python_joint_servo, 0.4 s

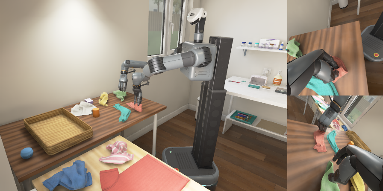R joints 28 46 -18 83 84 -80 -62, 584 -282 841, 0 1 -100, 22 98 1, 40, tips 17 18 124, 26 76 124, 6 75 125, -15 75 121. L joints 78 31 -97 100 80 -57 -14, 463 -21 803, 8 47 -88, 15 87 48, 0, tips 17 -42 121, 25 -58 124, 6 -57 124, -13 -54 121. Torso joints 662. Base. Camera 510 1284 1378, -6 -93 -36, -100 6 2
right.servo_j([0.487, 0.794, -0.319, 1.442, 1.464, -1.398, -1.088])
right.gripper.move(0.040)
right.move_thumb(0.017, 0.018, 0.124)
right.move_index(0.026, 0.076, 0.124)
right.move_middle(0.006, 0.075, 0.125)
right.move_ring(-0.015, 0.075, 0.121)
left.servo_j([1.369, 0.547, -1.694, 1.739, 1.401, -0.991, -0.241])
left.gripper.move(0.000)
left.move_thumb(0.017, -0.042, 0.121)
left.move_index(0.025, -0.058, 0.124)
left.move_middle(0.006, -0.057, 0.124)
left.move_ring(-0.013, -0.054, 0.121)
torso.move(0.662)
base.move(0.000, 0.000, 0.000)

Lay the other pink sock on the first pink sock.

right.move_ring(-0.015, 0.076, 0.121)
left.servo_j([1.433, 0.326, -1.757, 1.561, 1.416, -1.222, -0.135])
left.move_thumb(0.019, -0.053, 0.117)
left.move_index(0.024, -0.049, 0.121)
left.move_middle(0.006, -0.054, 0.122)
left.move_ring(-0.013, -0.053, 0.121)
